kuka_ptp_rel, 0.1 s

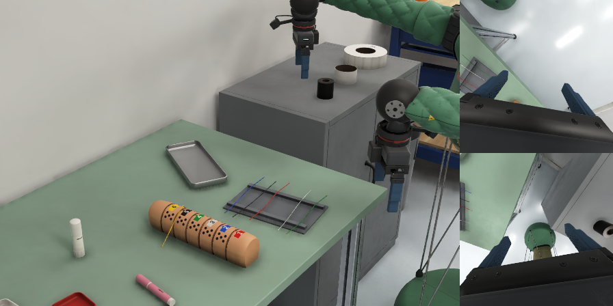R joints 102 40 -84 118 -76 97 -101, 636 -82 251, 0 0 -100, 0 -100 0, 110. L joints 23 97 -11 116 103 -96 23, 557 606 221, 1 -4 -100, 2 100 -4, 110. Torso joints 605. Camera 938 1772 923, -4 -89 -46, -100 5 -1

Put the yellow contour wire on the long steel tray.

R: PTP_REL {A1 0.05, A2 0.00, A3 0.04, A4 -0.03, A5 0.06, A6 0.05, A7 -0.01}
L: PTP_REL {A1 -0.03, A2 -0.32, A3 0.17, A4 -0.11, A5 -0.23, A6 -0.27, A7 0.02}
SET_torso({t1 -0.9})
